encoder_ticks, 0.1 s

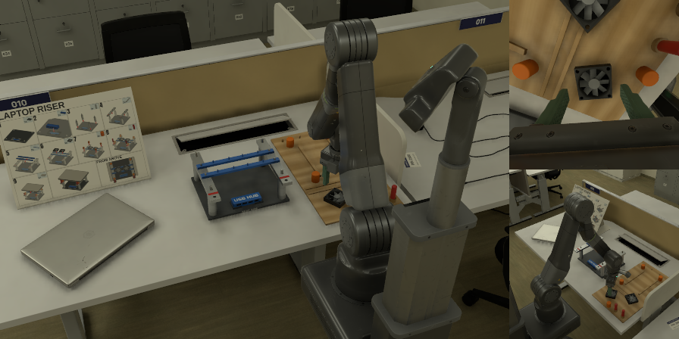R joints 5 35 111 0 33 -127, 419 -98 62, 0 0 -100, -85 -52 0, 75. Torso joints 454. Base. Camera -843 581 1213, 75 -25 -61, -33 -94 -2
2108,2452,3311,2050,2429,606,75,454,0,0,2048

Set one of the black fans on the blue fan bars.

2109,2489,3315,2051,2388,605,75,454,0,0,2048
